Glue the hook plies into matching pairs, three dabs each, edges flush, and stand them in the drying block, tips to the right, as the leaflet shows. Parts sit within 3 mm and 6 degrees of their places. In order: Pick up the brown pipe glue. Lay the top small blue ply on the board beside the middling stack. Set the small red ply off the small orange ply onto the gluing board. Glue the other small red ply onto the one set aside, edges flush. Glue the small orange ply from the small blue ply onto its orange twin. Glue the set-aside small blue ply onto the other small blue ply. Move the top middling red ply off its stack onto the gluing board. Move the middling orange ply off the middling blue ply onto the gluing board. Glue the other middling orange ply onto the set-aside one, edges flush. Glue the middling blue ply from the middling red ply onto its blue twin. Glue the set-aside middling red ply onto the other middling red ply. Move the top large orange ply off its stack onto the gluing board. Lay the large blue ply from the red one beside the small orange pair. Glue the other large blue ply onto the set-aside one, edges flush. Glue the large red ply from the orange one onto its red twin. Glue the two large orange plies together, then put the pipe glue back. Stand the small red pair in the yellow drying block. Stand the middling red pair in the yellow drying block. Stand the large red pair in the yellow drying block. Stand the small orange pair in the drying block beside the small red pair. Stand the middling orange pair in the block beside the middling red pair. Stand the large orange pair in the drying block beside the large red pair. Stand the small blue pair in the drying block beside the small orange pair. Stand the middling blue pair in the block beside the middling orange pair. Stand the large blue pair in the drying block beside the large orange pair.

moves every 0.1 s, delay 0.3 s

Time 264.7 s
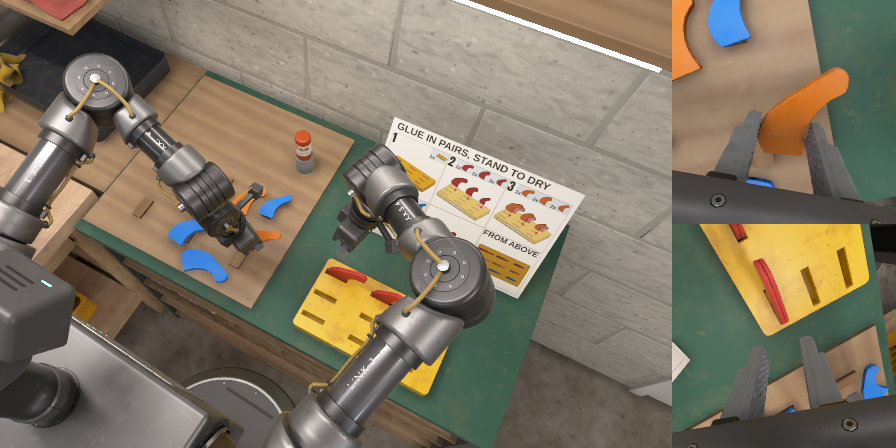C564 R512740357471595486438470427028e545655308 L463755369524595522558504419038e409660391

R488487518491512513500e481504517 L528484506512512488500
R488487518492512513500e482503515 L527484505513512488500
R488486517492511513500e483502514 L526484504513511489500
R489488516493510511500 L523485503511510490500
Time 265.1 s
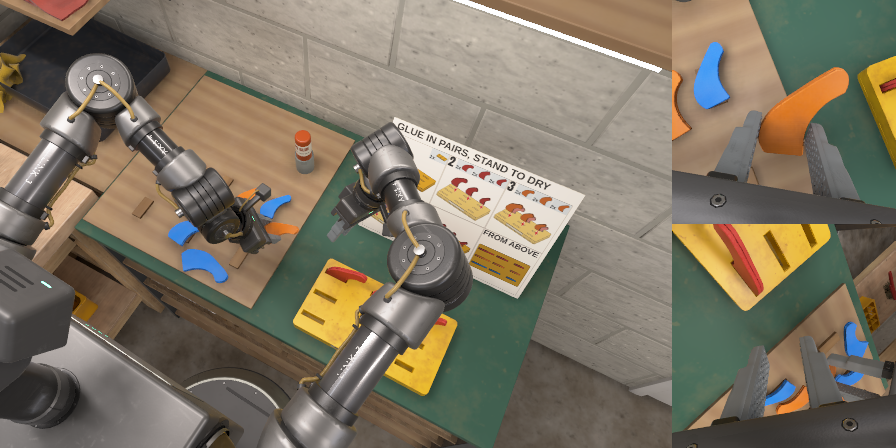C564 R507735364452586481434451443028e538658315 L474749372543585532546510412038e411659390

R492490513494509509500 L520488503509508491500
R494493510496506507500 L514492503507506493500
R496495507497504505500 L509494502505504495500
hold
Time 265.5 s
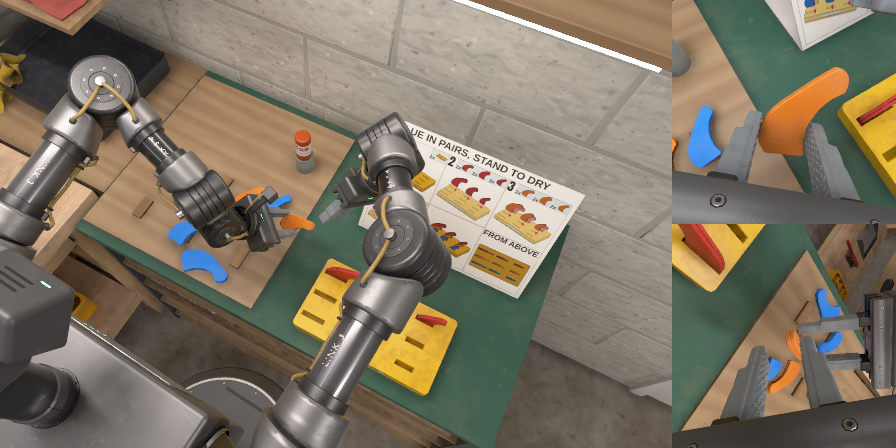C564 R503730370437575480436436458028e531659320 L484744373558572537535519408038e411660390

L501499500
hold
hold
hold
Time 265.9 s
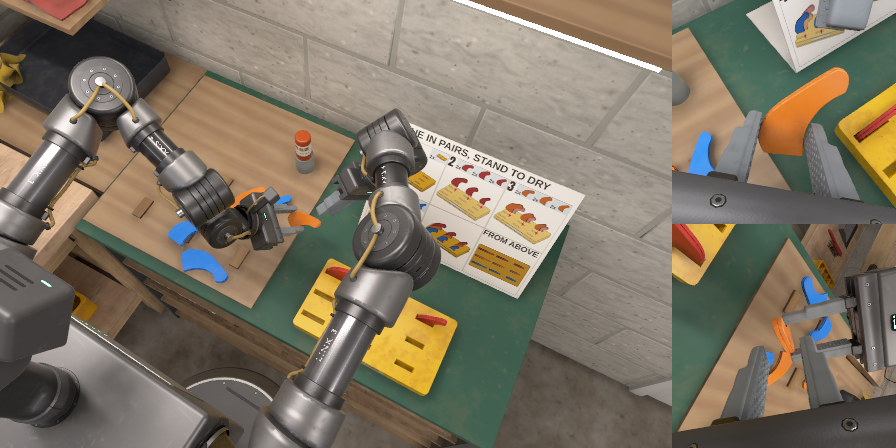C564 R501729372433572480437432462028e529660321 L486742374562568538533522408038e410661391

R495506498501500500500
R489512496
R484517495502501501500
R482519495
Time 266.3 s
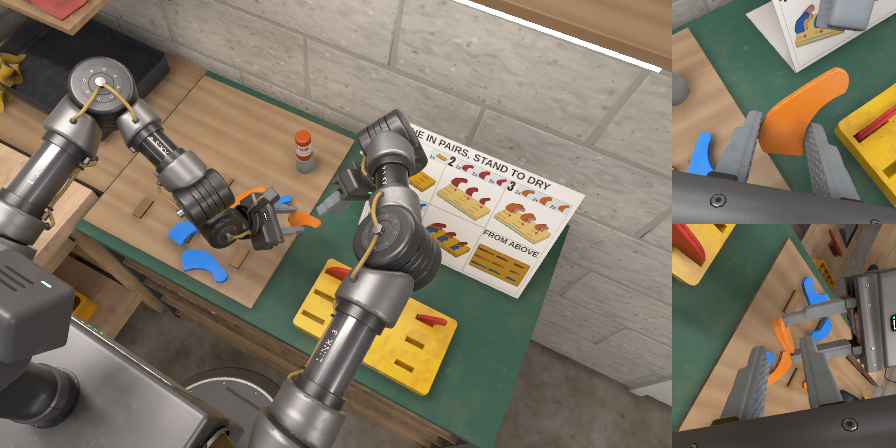C564 R501729372434572481437432461028e530660321 L486742374562568538533522408038e410662391

R484517495
R488512497
R493506499
hold
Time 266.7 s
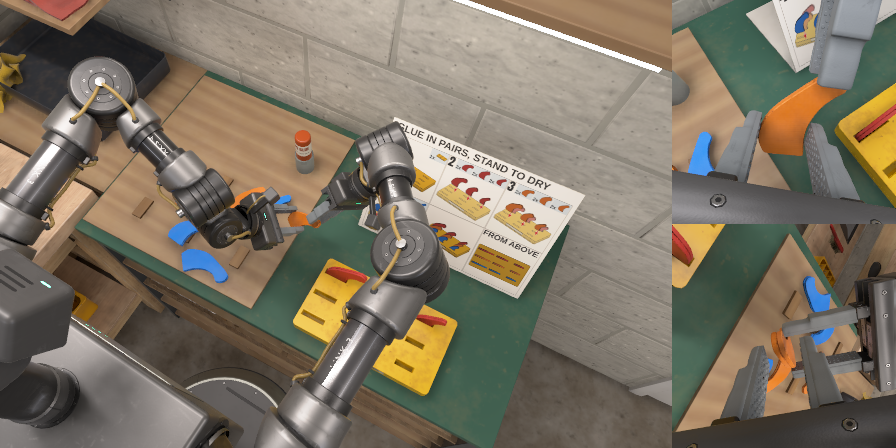C564 R495737370433572483438432461028e535668318 L486742374562568538533522408038e410662391

hold
R500500499500500500480
hold
R500500500
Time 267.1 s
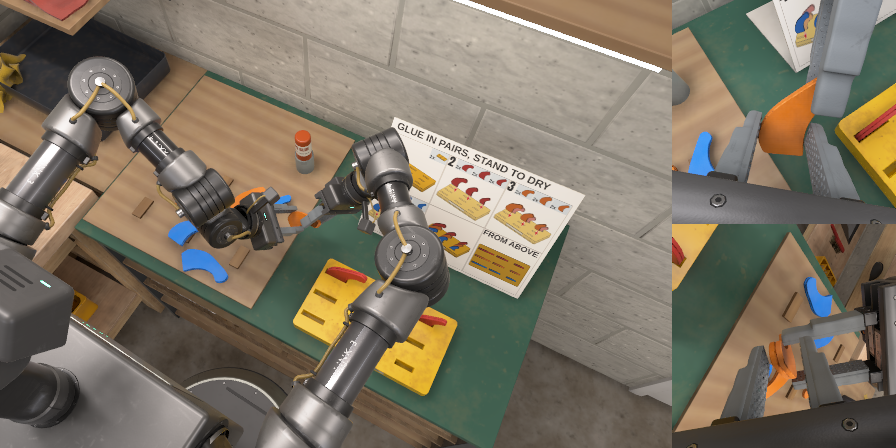C564 R493738369433572483438432461028e536670318 L486742374562568538533522408038e410662391

hold
hold
hold
L500500500500500500518
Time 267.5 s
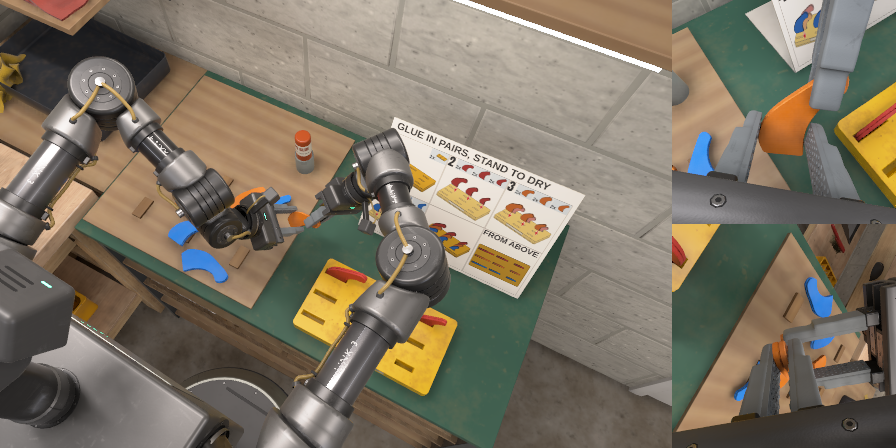C564 R493738369433572483438432461009e536670318 L486742374562568538533521408038e410662391

hold
L500500500
hold
hold
hold
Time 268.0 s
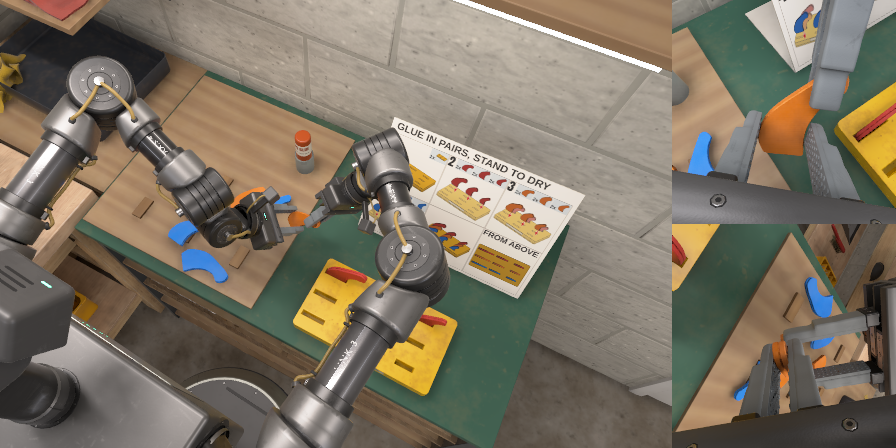C564 R493738369433572483438432461009e536670318 L486742374562568538533521408052e409662391

L497497498e503492497
L492491495e502486496
L486487494499499501503
L482488496498498502500
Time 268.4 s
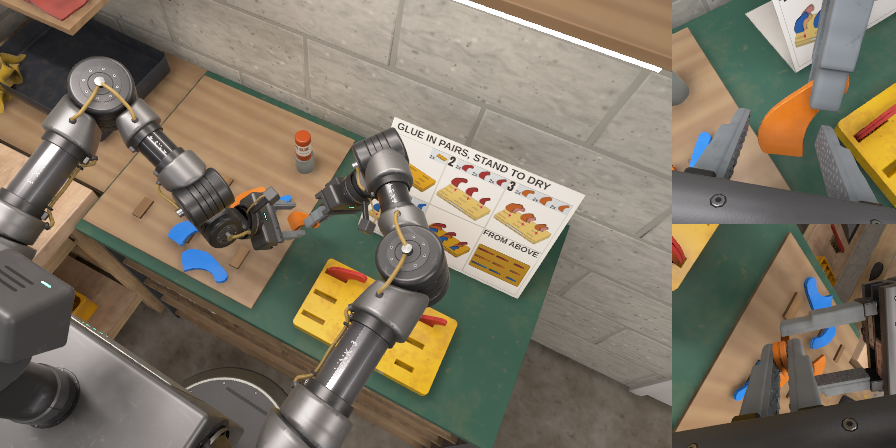C564 R493738369433572483438432461009e536670318 L486742374562568538533521408056e410661391

R501498496501499499500 L481495503495495504500
R504497491501498498500 L481505511492491506500
R511494481503496495500 L481513518490488508500
R518491471504494493500e527480474 L481517520489487509500
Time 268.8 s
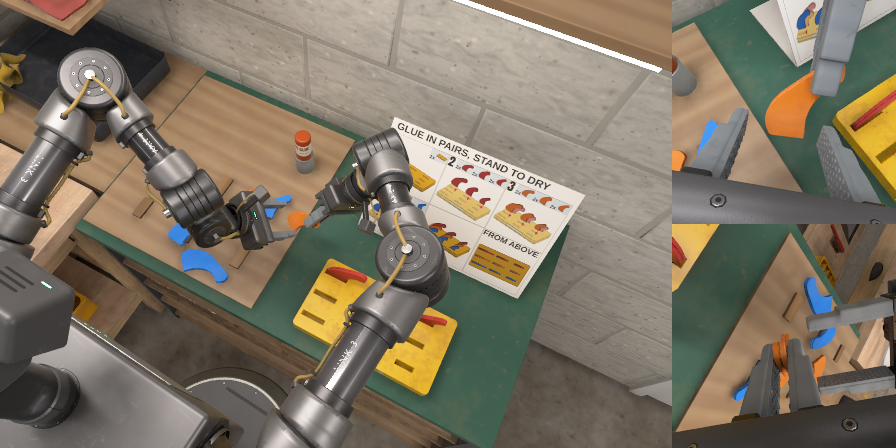C564 R493738369433572483438433460009e536670318 L480738373560571538535519408059e408654390

R526489461506491490500e534474465 L480517521488486509500
R532491453507489488500e532472461 L479517520488486509500
R538495452508488487500 L479517520488486509500
R542500454508488487500 L479517521488487509500
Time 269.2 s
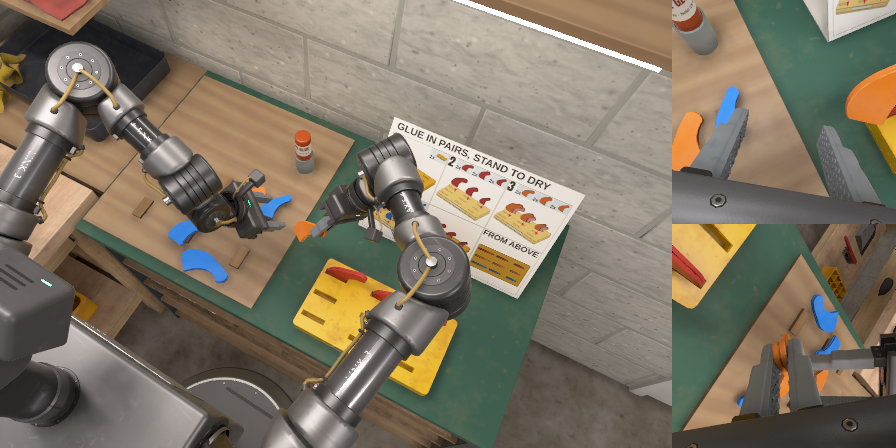C564 R500735359441579482435441452009e546663309 L472744380545582535549510414059e403655393

R546505456508488486500 L479517521487487509500
R548510459508488486500 L479517521488486509500
R549513461508488486500 L480516520488486509500
R549514462507488487500e517492462 L479516520488486509500
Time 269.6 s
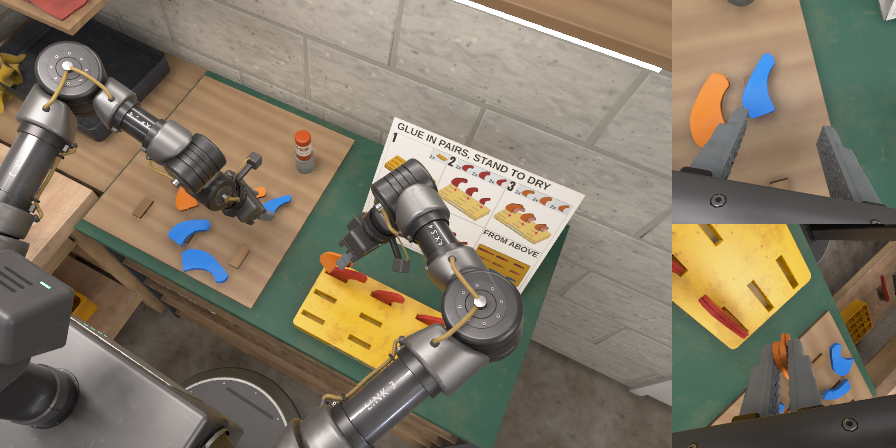C564 R516735341459590484435459436009e558655292 L463751388529592527564503423059e396658396

R550514463507488487500 L480515520488486509500
R550513464508488486500 L480515520488486509500
R547513465508489487500 L481515518489488508500e500507501
R543512469507490488500 L484512515491490507500e500507501
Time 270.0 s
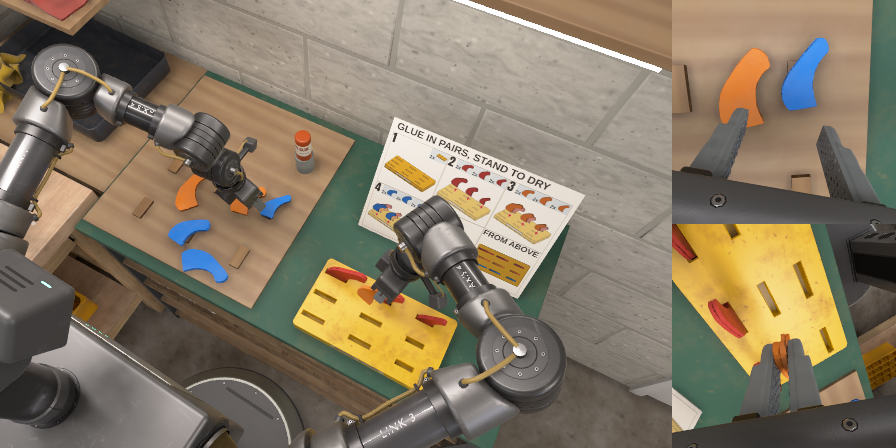C564 R535740326478597489441478422009e565653277 L455757396513598515577500436059e393662397

R536515474505492490500 L488509512493492505500e502505500
R526519481504494492500 L492506508495494504500e502505500
R516522488503496495500 L495504505497497502500
R508520494
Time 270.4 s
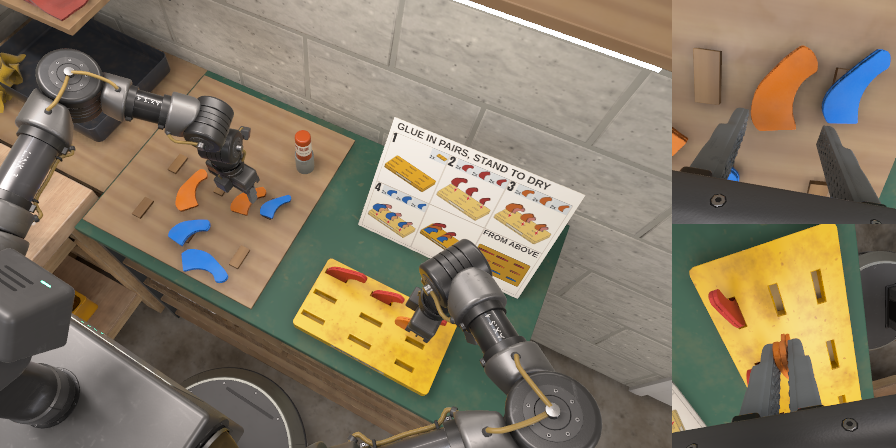C564 R553746314495600498451496413009e571655261 L449762402502600503586500449059e393666398

R503514498
L499500500
hold
hold
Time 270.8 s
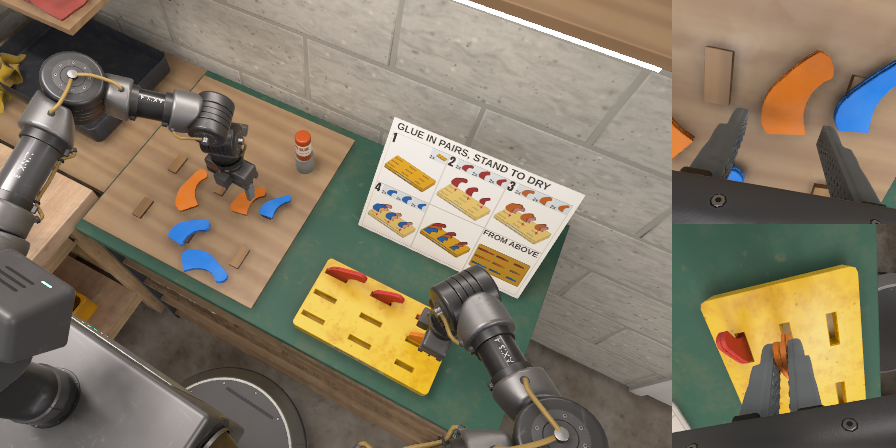C564 R557753310499600500454500411009e573659257 L448763403500600500587500451059e393666398

hold
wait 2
R499506500 L501509500
R498511500 L501518500
R499515500 L501527500
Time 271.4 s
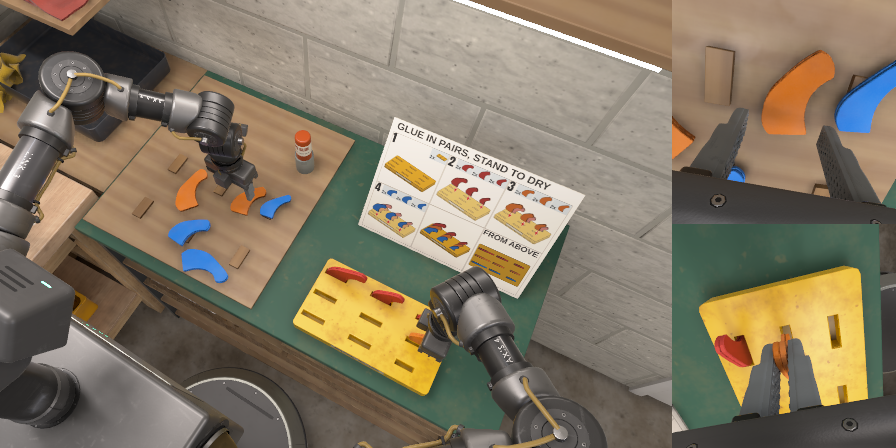C564 R558754310500600500454500411009e573660257 L447763404500600500587500451059e393666398

R500515501 L501528501
R500516501 L500523500
R501515501 L500515500
R501512500 L500507500
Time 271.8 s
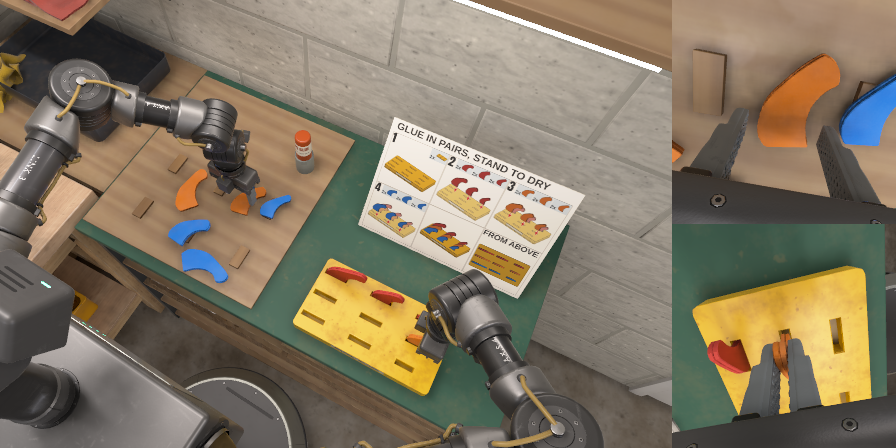C564 R557759310499600500454500411009e573663258 L448772404500600500587500451059e395673398

R501509500
hold
hold
R500501500500500499519 L500500500500500501483
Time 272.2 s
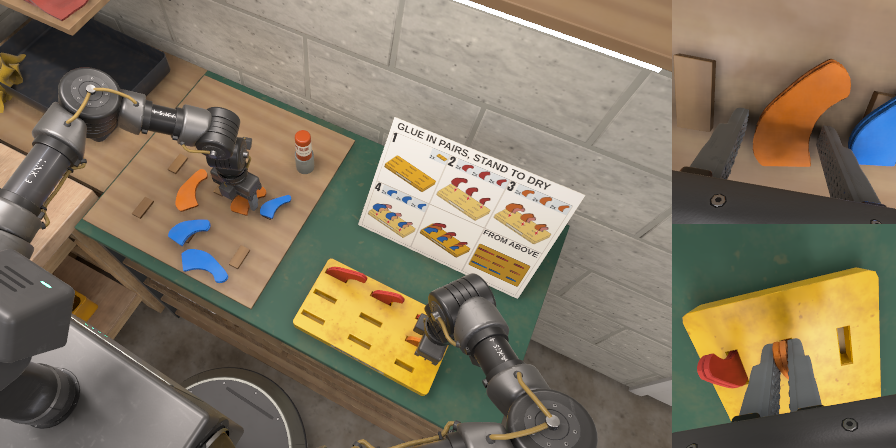C564 R557764311499600500454500411009e573666259 L448776404500600500587500451059e395676398

hold
hold
R500500500
hold
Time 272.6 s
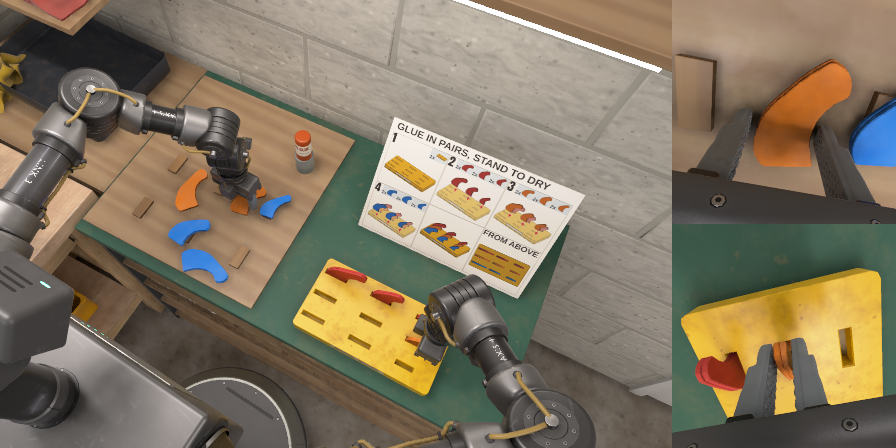C564 R557764311500600500454500411028e573666260 L448776404500600500587500451046e396676398

L500499500500500500495
hold
hold
L500500500
R500498500 L500499500
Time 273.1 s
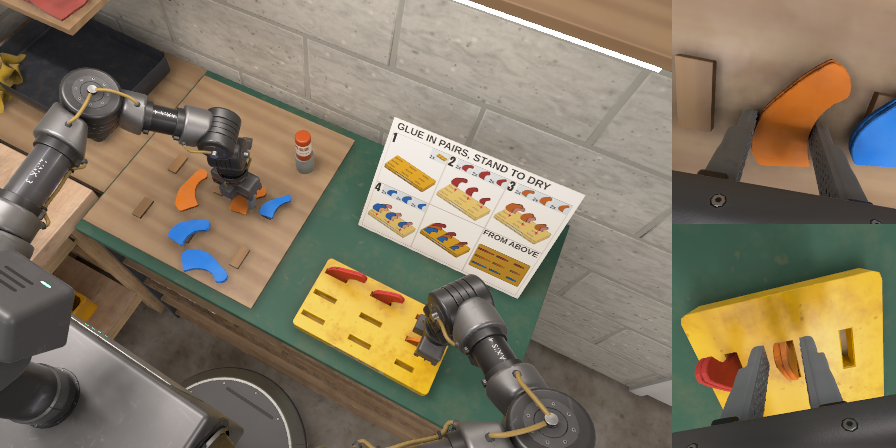C564 R557765311500600500454500411028e573666260 L448776404499600500587500451046e396676398

R500491500 L499492500
R500481500 L500482499
R498469501500500501500 L501472499501500499500
R496460504499501502500 L503467497502502499500
R490463510497503503500 L507472494504505497500
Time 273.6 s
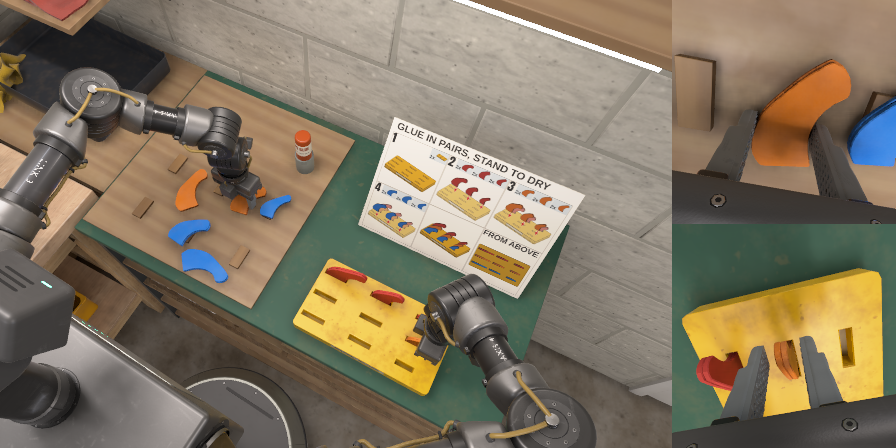C564 R558762311500600500454500411028e573664259 L448774404499600500587500451046e395673398

R483470518496505505500 L512480490506508496500
R475480527494507508500 L517487488509511494500
R469485536493510511500e486491544 L521487486511513493500
R463489541492511513500e481490551 L522488484511514492500
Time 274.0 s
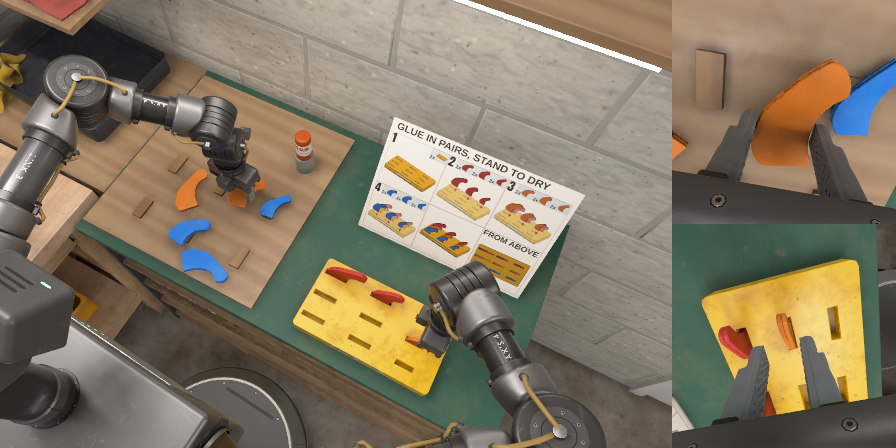C564 R555748313497600498451497413028e571657261 L450763402502600504585500447046e394666398

R461488543491512514500e477489551 L522488483511514492500
R461487542491512514500e476495549 L522487483511514492500e510489495
R461486543491512513500 L522487483512515492500
R461487543492512513500 L522487483512514492500
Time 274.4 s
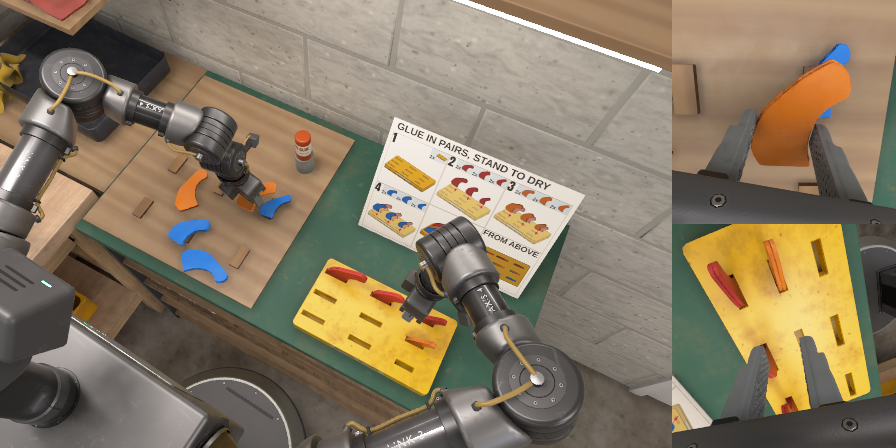C564 R542743327482598490442481421028e564653280 L458758396513598517574501433046e396662396

R461487544492512514500e471505543 L523487482512514492500
R461486544492512514500e468504542 L523487482511514492500
R462486543492511513500e465505541 L522487483511514493500
R463486542492511513500 L522486482512514492500
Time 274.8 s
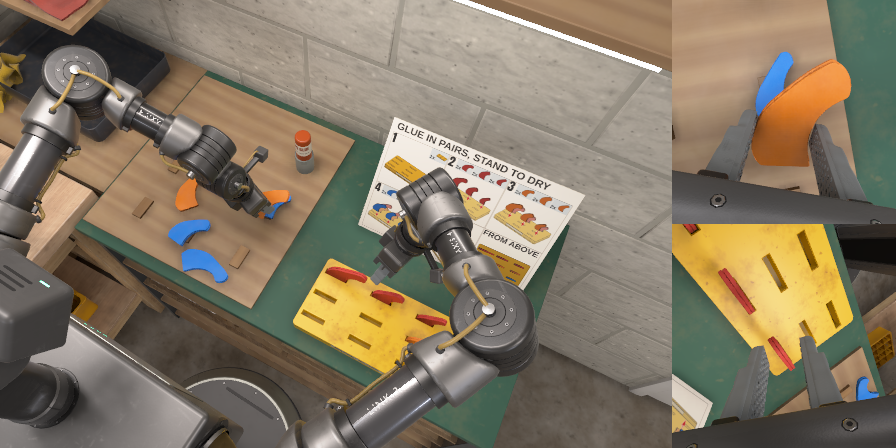C564 R526737344462591482435460435028e553654298 L467753390528592529560506420046e401659394

R466488539493511512500 L522486482512514492500
R472490532494509510500 L522487482512514492500
R477492526495507508500 L522487482511514493500
R485494518497505505500 L519488484510512494500
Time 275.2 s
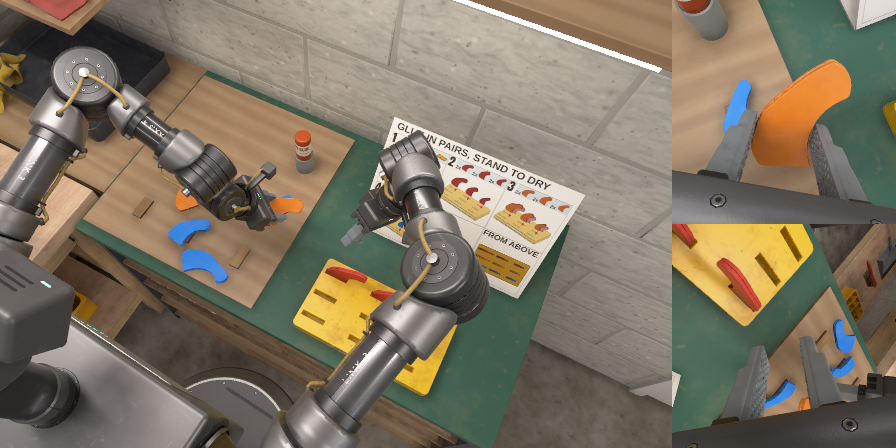C564 R511732361443580480435442451028e538657314 L476748383543583536545515412046e407658391

R490496512498503503500 L516490486508510494500e509498495
R495498505499502502500 L512493490506507496500e506500497
R498499501500501501500 L508495493504505497500e504500498
R500500500 Le501502500
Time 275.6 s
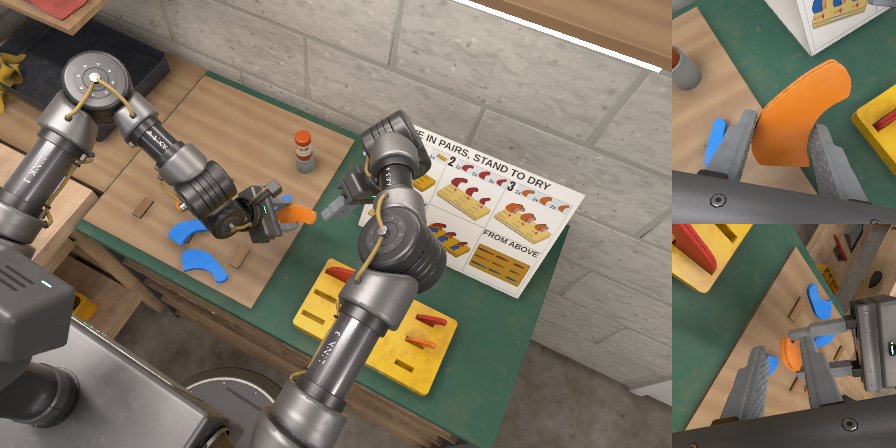C564 R503729371434573480437433461028e529660321 L484743377557573539530525408046e411657389

L501499499
hold
hold
R496505498
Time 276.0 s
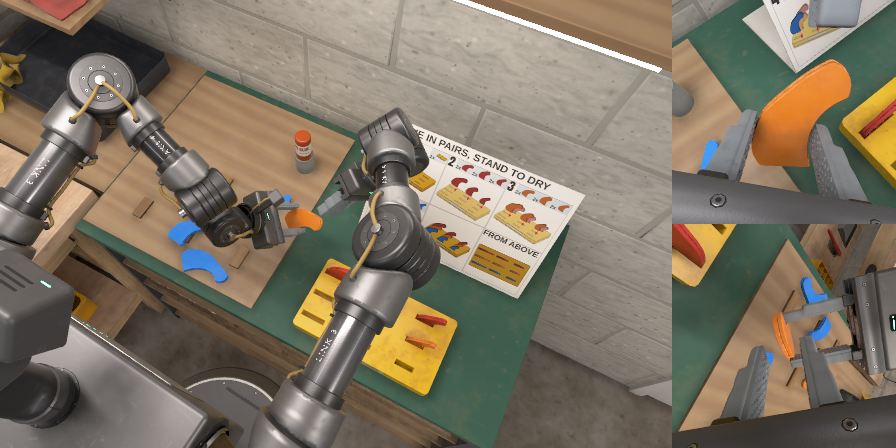C564 R502728371433572481438432462028e529660322 L487741374562569538526528408046e412658389

R491511496500501501500e513509493
R485517494e519514491
R482519494
R484516496501501500500
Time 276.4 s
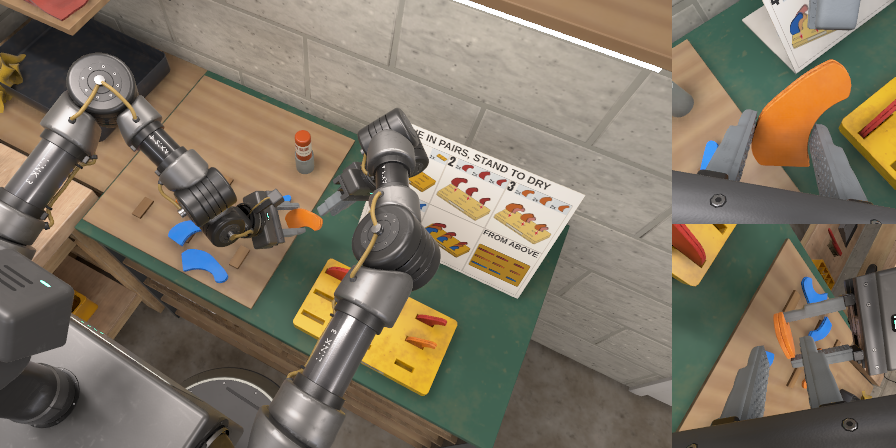C564 R501730371433572481438432462028e530662321 L487741374562569538526528408046e412658389

R488512497
R493505499
R497502499
hold
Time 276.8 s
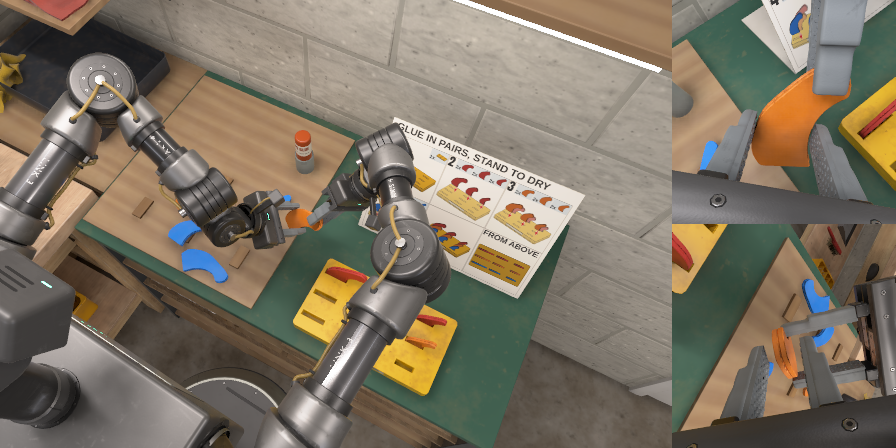C564 R495736369432571482438431463028e536668318 L487741374562569538526528408046e412658389

R500500500500500500480
hold
hold
hold
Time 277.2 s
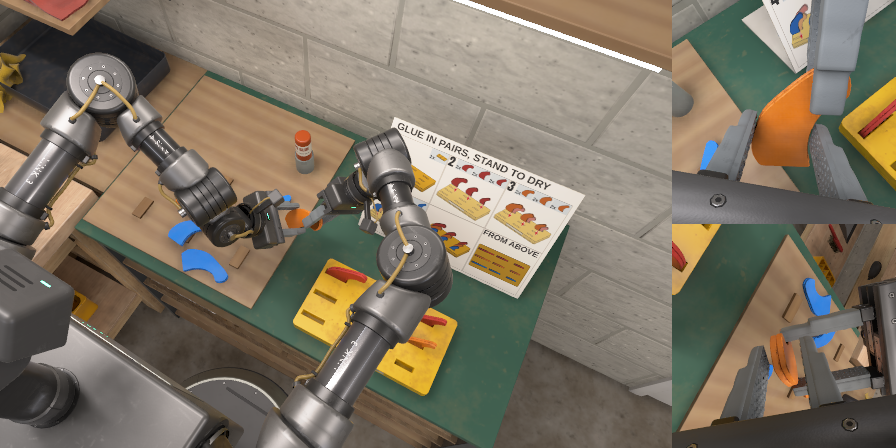C564 R494737369432571482437432463028e536668318 L487741374562569538526528408046e412658389

R500499499
hold
hold
L500500500500500500518
